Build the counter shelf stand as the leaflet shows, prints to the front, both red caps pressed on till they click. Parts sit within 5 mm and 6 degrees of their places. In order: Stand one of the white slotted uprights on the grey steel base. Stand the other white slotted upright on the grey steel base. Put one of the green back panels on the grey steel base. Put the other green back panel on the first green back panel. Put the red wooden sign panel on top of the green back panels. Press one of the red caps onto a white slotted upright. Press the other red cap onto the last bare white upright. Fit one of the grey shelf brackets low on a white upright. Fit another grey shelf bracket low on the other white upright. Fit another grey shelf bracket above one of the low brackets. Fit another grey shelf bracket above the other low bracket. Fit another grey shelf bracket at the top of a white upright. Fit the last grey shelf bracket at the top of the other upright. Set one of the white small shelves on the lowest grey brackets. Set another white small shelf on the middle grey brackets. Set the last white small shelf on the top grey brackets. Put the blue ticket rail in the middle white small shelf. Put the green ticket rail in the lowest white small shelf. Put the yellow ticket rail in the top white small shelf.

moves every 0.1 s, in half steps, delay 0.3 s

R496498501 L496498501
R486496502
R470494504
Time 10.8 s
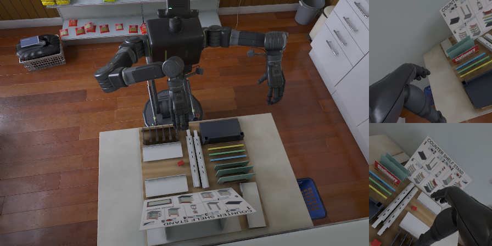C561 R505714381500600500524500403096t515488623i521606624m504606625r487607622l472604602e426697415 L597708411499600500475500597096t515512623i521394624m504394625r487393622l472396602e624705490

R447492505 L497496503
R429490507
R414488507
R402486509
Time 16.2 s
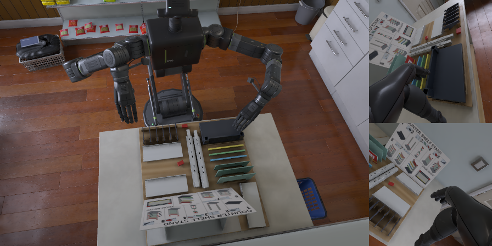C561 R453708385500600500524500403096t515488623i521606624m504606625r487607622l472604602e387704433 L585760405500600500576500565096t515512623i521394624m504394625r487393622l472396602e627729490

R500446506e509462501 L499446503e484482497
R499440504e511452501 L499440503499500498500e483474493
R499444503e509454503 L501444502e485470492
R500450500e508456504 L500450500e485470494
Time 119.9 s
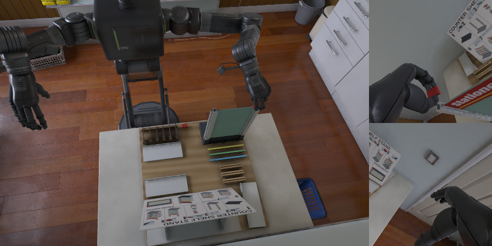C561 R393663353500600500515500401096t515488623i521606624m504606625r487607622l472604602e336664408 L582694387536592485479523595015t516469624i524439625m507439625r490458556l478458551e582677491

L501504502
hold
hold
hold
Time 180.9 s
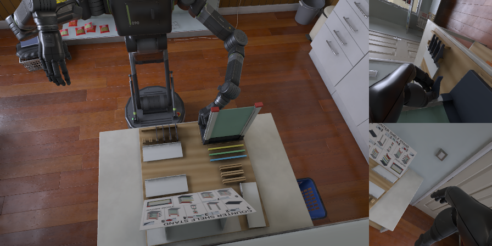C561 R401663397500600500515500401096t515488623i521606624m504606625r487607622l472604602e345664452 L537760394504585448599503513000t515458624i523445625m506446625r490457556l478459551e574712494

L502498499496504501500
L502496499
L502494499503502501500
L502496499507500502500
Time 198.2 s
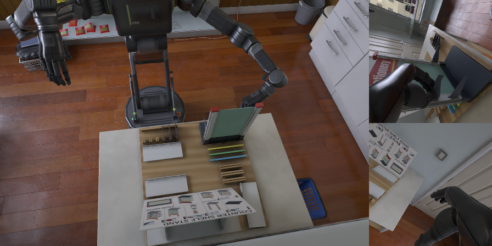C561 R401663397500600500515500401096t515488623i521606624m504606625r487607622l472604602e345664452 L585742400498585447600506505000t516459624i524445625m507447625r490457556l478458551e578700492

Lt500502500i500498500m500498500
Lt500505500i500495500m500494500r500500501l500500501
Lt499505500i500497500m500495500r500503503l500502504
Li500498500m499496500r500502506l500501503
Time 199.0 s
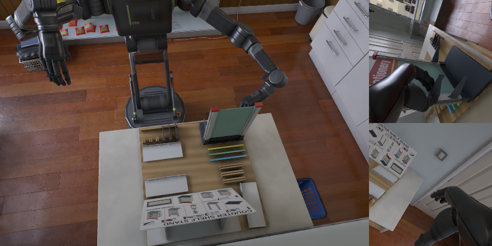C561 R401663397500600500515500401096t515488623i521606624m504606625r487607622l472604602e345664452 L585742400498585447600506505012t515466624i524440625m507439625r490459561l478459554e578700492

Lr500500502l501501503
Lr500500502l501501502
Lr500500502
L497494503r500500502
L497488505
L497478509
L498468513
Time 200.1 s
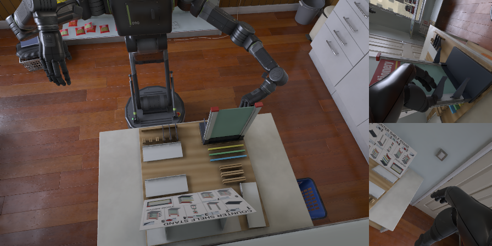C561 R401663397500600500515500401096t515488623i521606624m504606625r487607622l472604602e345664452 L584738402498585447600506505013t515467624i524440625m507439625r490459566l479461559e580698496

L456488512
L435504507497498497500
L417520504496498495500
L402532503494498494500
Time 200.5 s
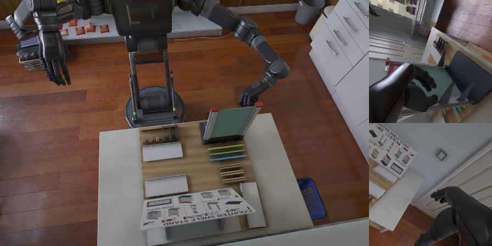C561 R401663397500600500515500401096t515488623i521606624m504606625r487607622l472604602e345664452 L581731405499585447600505505013t515467624i524440625m507439625r490459566l479461559e583696502

L396540503494498494500e503514522
L394544499492498494500e499516511
L396546496492500496500e496518499
L396546496492500496500
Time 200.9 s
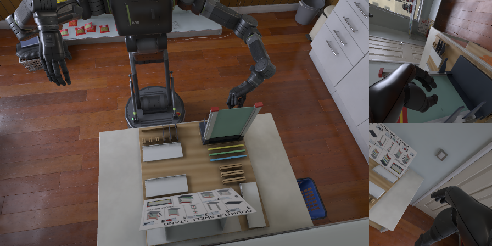C561 R401663397500600500515500401096t515488623i521606624m504606625r487607622l472604602e345664452 L565736406503583444600501507013t515467624i524440625m507439625r490459566l479461559e584699507

L396544496492500496500
L393542495493500498500
L394542493494500500500
L394538491496498499500
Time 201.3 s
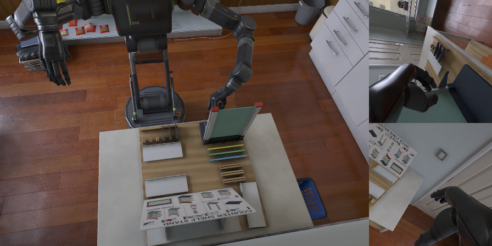C561 R401663397500600500515500401096t515488623i521606624m504606625r487607622l472604602e345664452 L544745404506580440600498508013t515467624i524440625m507439625r490459566l479461559e583704506

L393534489498498501500
L393528487501498502500
L392524485503496503500
L391520483507496502500
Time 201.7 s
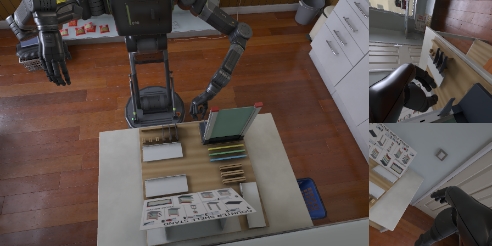C561 R401663397500600500515500401096t515488623i521606624m504606625r487607622l472604602e345664452 L522754402508578438600497509013t515467624i524440625m507439625r490459566l479461559e577711499

L395520482509494503500
L403522481509494503500
L417524483509496501500
L434524484507498502500
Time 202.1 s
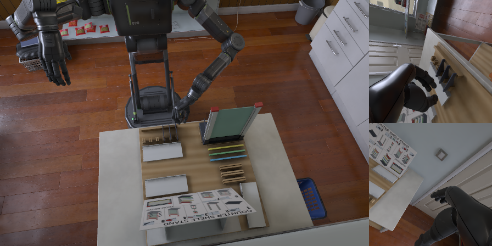C561 R401663397500600500515500401096t515488623i521606624m504606625r487607622l472604602e345664452 L501759399508580441599499511013t515467624i524440625m507439625r490459566l479461559e566718487

L453526484505498503500
L472526486503498501500
L487520492
L497510499500500500500
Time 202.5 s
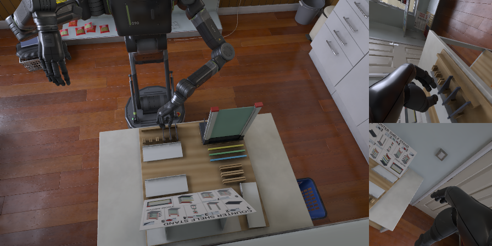C561 R401663397500600500515500401096t515488623i521606624m504606625r487607622l472604602e345664452 L485765395508584446599499514013t515467624i524440625m507439625r490459566l479461559e555723479

L501502502
hold
hold
hold
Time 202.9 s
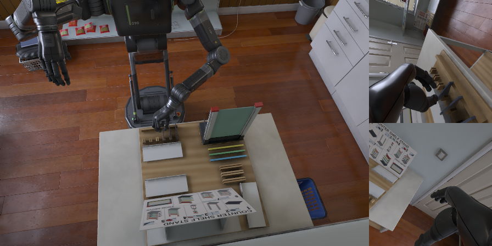C561 R401663397500600500515500401096t515488623i521606624m504606625r487607622l472604602e345664452 L482769393508585447599499515013t515467624i524440625m507439625r490459566l479461559e552724478

hold
L503498503
hold
hold
L503498501
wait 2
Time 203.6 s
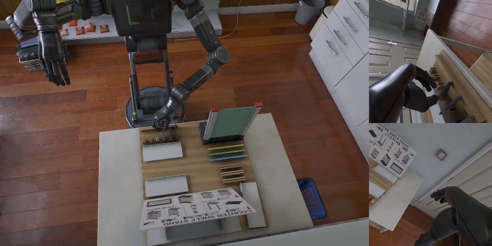C561 R401663397500600500515500401096t515488623i521606624m504606625r487607622l472604602e345664452 L482769393508585447599499514013t515467624i524440625m507439625r490459566l479461559e552724478

L502506499
L505516496501498502500
L504528492
L505532490
L504528492
L504518494
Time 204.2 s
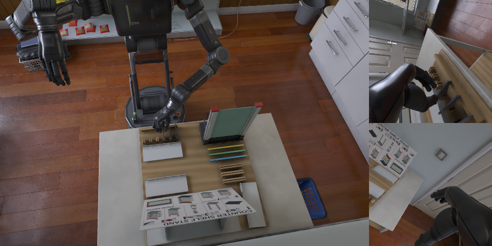C561 R401663397500600500515500401096t515488623i521606624m504606625r487607622l472604602e345664452 L482771393508585448599500515013t515467624i524440625m507439625r490459566l479461559e552725478

L501508497
hold
L501500502
hold
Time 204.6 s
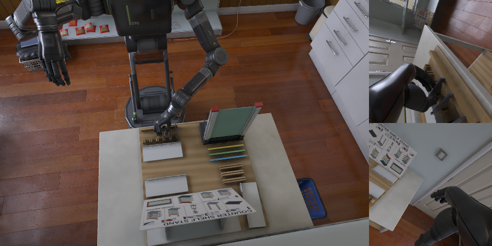C561 R401663397500600500515500401096t515488623i521606624m504606625r487607622l472604602e345664452 L483777391508585448599500515013t515467624i524440625m507439625r490459566l479461559e550726478

Lt500495500i500505500m500505500
hold
Li500506500m500505500
Lt500496500i500506500m500505500
Lt500496500i500505500m500505500
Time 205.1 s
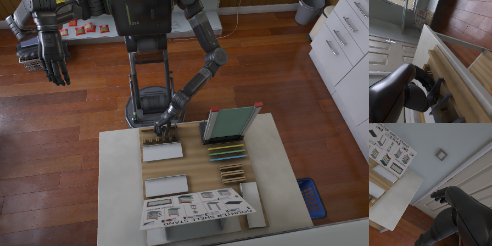C561 R401663397500600500515500401096t515488623i521606624m504606625r487607622l472604602e345664452 L483777391508585448599500515008t515465624i524442626m507442625r490459566l479461559e550727478

Lt500497500i500501499m500501500
L503498501t501493497i498505498m499503498
Lt501485494i497508497m499506496r500500497l500500497
Lt502481492i497511496m499510495l501500497
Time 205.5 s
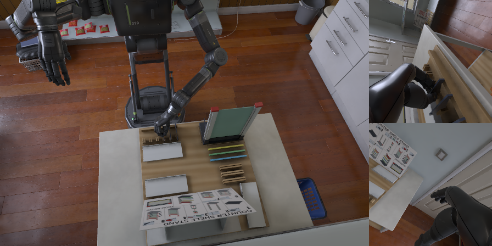C561 R401663397500600500515500401096t515488623i521606624m504606625r487607622l472604602e345664452 L483777391508585448599500515000t515462625i525447626m507446626r490459566l479461559e550727478

Lr500500497
Lt502481492i498511495r500500497l501499497
hold
Lr500500497l500500498
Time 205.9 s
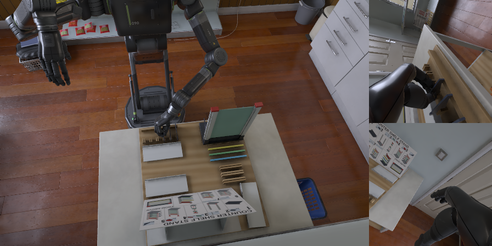C561 R401663397500600500515500401096t515488623i521606624m504606625r487607622l472604602e345664452 L483777390508585448599500515000t515460624i524447626m507447625r490459562l479461557e550727478

Lr500500497l500500498
hold
hold
L501492504r500499498l500499498
L503484503e505488496
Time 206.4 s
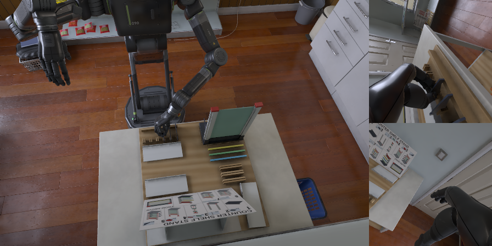C561 R401663397500600500515500401096t515488623i521606624m504606625r487607622l472604602e345664452 L483777390508585448599500515000t515460624i524447625m507447625r490460558l479460553e550727478

L503470501e508484493
L503460501r499499499l500499499
L501454504
L503452503
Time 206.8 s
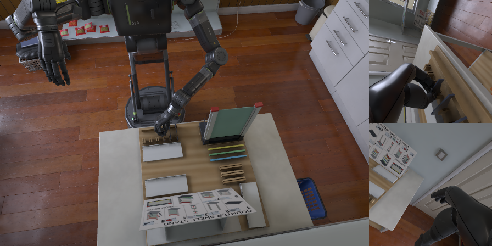C561 R401663397500600500515500401096t515488623i521606624m504606625r487607622l472604602e345664452 L483774390508585448599500515000t515460624i524447625m507447625r491459557l478459551e551725478

L508456504
L516460505500496500500
L533460510498492501500
L553458514498488501500
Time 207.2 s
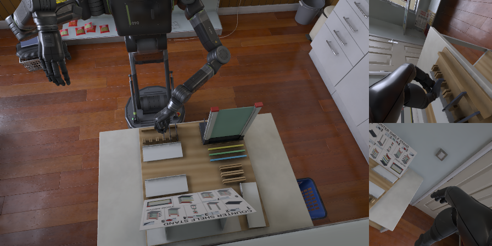C561 R401663397500600500515500401096t515488623i521606624m504606625r487607622l472604602e345664452 L483766391508585448599500515000t515460624i524448625m507447625r490458556l478458551e553722477

L574456520497484499500
L587454522496480499500
L594454524496478499500
L597458525496476499500
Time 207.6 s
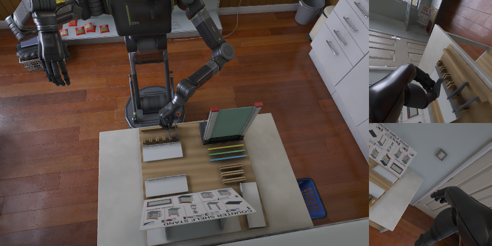C561 R401663397500600500515500401096t515488623i521606624m504606625r487607622l472604602e345664452 L493758393512584447597500523000t515460624i524448625m507447625r490458556l478458551e560719481

L597456525496476499500
L594458522496476499500
L584460519496480501500
L576466515498482501500
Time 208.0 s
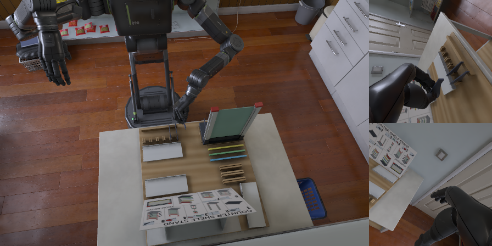C561 R401663397500600500515500401096t515488623i521606624m504606625r487607622l472604602e345664452 L510750397520582447593501537000t515460624i524448625m507447625r490458556l478458551e569715489

L564474504497486499500
L553484493497488499500
L535492484
L519498481t503481492i497510496m499510494r500499500
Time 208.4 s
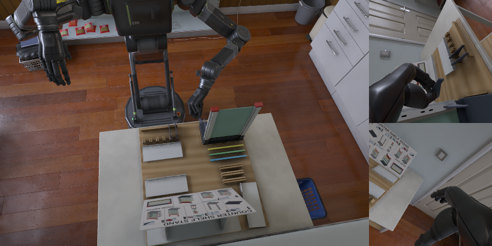C561 R401663397500600500515500401096t515488623i521606624m504606625r487607622l472604602e345664452 L527743400527581449587502549000t515460624i524448625m507447625r490458556l478458551e577710499

hold
L499500498
hold
hold
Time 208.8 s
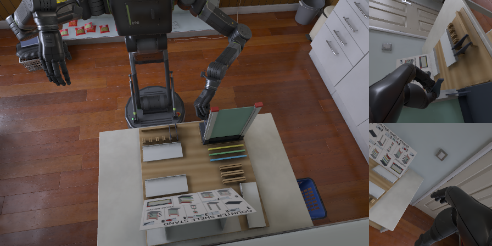C561 R401663397500600500515500401096t515488623i521606624m504606625r487607622l472604602e345664452 L534742397529581449585502553000t515460624i524448625m508447625r490457556l478458551e578708500

L501498502500498500500
hold
hold
hold
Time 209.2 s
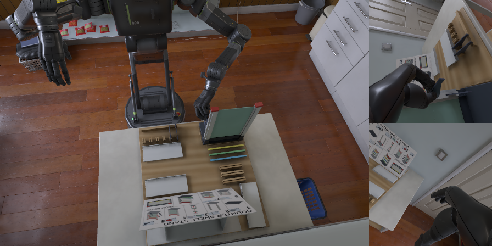C561 R401663397500600500515500401096t515488623i521606624m504606625r487607622l472604602e345664452 L534742397530581449585502553000t516460624i524448625m508447625r490457556l478458551e578708500

L499498492497502503500
L501498483494504506500
L497498484
L493498492
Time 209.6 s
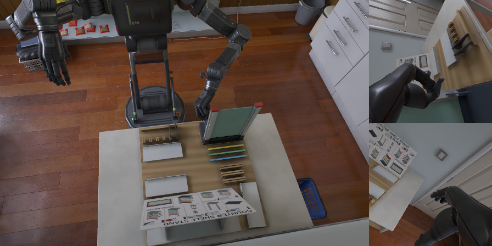C561 R401663397500600500515500401096t515488623i521606624m504606625r487607622l472604602e345664452 L534742396529581449585503553000t516460624i524448625m508447625r490457556l478458551e578708499

L490496495
L492498496500502500500
L500498500500514500500
L508498506500526500500
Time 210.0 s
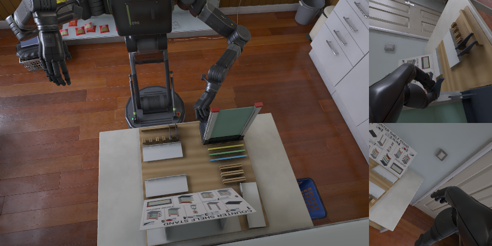C561 R401663397500600500515500401096t515488623i521606624m504606625r487607622l472604602e345664452 L533742393527580447585506552000t516460624i524447626m508447625r490457556l478458551e577709498

L515498508500534500500
L517498507500536500500
L516498505500536500500
L518496503502536499500
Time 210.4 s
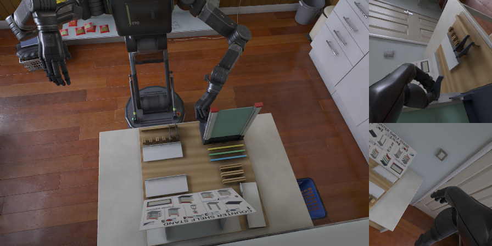C561 R401663397500600500515500401096t515488623i521606624m504606625r487607622l472604602e345664452 L534742393518580444592506538000t516460624i525447626m508447625r490457556l478458551e578707498

L511496501504524501500
L506492500507510502500
L503494501509502501500
L503492501511500501500
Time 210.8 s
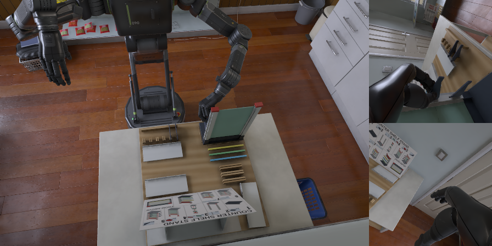C561 R401663397500600500515500401096t515488623i521606624m504606625r487607622l472604602e345664452 L536742394505581442598506517000t516460624i525447626m508447625r490457556l478458551e578707497

hold
L500496500
hold
hold
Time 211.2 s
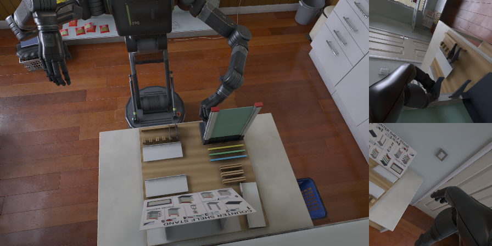C561 R401663397500600500515500401096t515488623i521606624m504606625r487607622l472604602e345664452 L537741394504585447598506516000t516460624i525447626m508447625r490457556l478458551e577706495

hold
L502498499505504503500
L504496499508508506500e494492481
L503494497510508505500
L501494497509504503500
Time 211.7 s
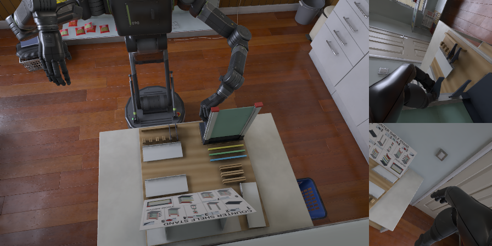C561 R401663397500600500515500401096t515488623i521606624m504606625r487607622l472604602e345664452 L537741393503585448599506516000t516460624i525447626m508447625r490457556l478458551e577706494

L500498500507502502500
L501502502504500501500
L501506502
L499506503
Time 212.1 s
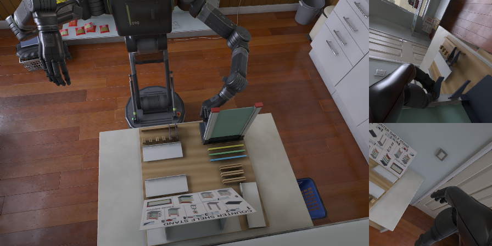C561 R401663397500600500515500401096t515488623i521606624m504606625r487607622l472604602e345664452 L537741393499588453599508512000t516460624i525447626m508447625r490457556l478458551e575705490

L499506503496500499500
L499504504491500499500m498509496
L501502504491500499500
hold
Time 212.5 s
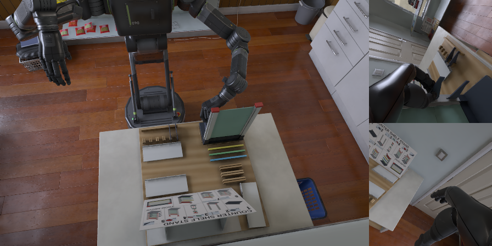C561 R401663397500600500515500401096t515488623i521606624m504606625r487607622l472604602e345664452 L537742393499589454599508513000t516460624i525447626m508447625r490457556l478458551e575705490

hold
hold
Lt501491497i498506498m499505498
Lt500501500i500501500m500501500
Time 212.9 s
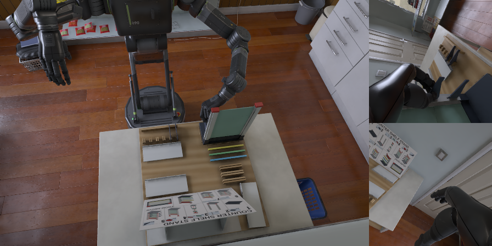C561 R401663397500600500515500401096t515488623i521606624m504606625r487607622l472604602e345664452 L537742393499587450599508512000t516459624i525447626m507447625r490457556l478458551e576706492

Li500499500m500499500
Lt500501500i500498500m500498500
Lt500501500i500497500m500497500
Lt500502500i500497500m500497500
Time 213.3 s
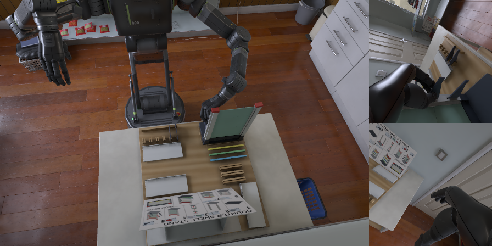C561 R401663397500600500515500401096t515488623i521606624m504606625r487607622l472604602e345664452 L537742393499587450599508512000t516462624i525446626m507446625r490457556l478458551e576706492

Lt500506500i500494500m500495500r500501502l500501503
Lt500504500r500502506
L499496503i499497500m499497500r500501505l501502506
Ll501501503
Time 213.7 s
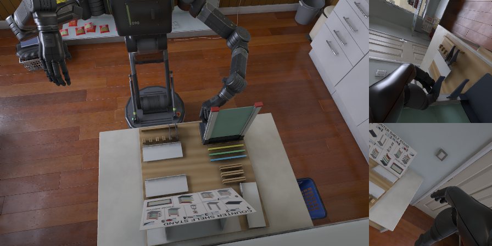C561 R401663397500600500515500401096t515488623i521606624m504606625r487607622l472604602e345664452 L537743393499587450599508512007t515464624i525442626m507442625r490458557l478459551e576706492

Lt500501500r500500502
Lr500500502l500500502
Lr500500502l500500503
Lr500500502l500500502
Lr500500502l500500502
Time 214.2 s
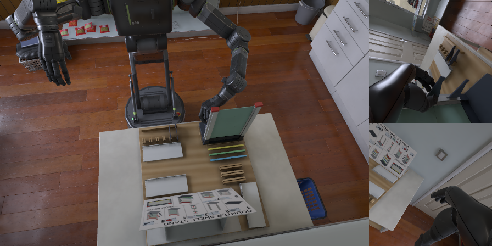C561 R401663397500600500515500401096t515488623i521606624m504606625r487607622l472604602e345664452 L537743393499587450599508512013t515467624i524439626m506439625r490459563l479460556e576706492

hold
Lr500501501
L499494504r500501501l501500500
L498488507
L499478511
L498468513
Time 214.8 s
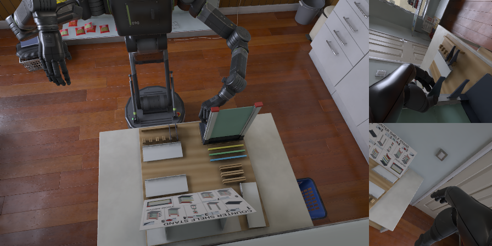C561 R401663397500600500515500401096t515488623i521606624m504606625r487607622l472604602e345664452 L537742393499587450599508512013t515467624i524439626m506439625r490460566l478461559e576706492

L499460517
L498454520
L492456520
L480466517
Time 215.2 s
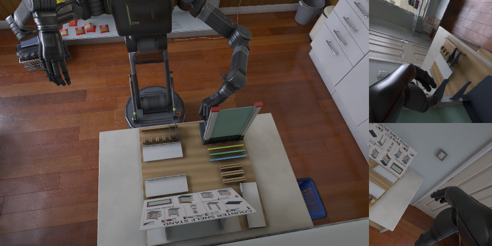C561 R401663397500600500515500401096t515488623i521606624m504606625r487607622l472604602e345664452 L537737395499587450599508512013t515467624i524439626m506439625r490460566l479461559e577704494

L462490513499500498500
L446516507
L430540504499498496500
L418554502499498496500e481522481
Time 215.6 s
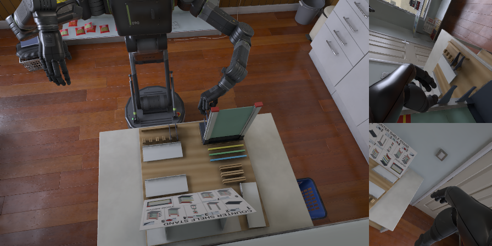C561 R401663397500600500515500401096t515488623i521606624m504606625r487607622l472604602e345664452 L533731398500587450599507512013t515467624i524439626m506439625r490460566l479461559e579702495

L413560499499498496500e477524476
L411564500496500495500
L413566499496500495500
L413564499496500495500
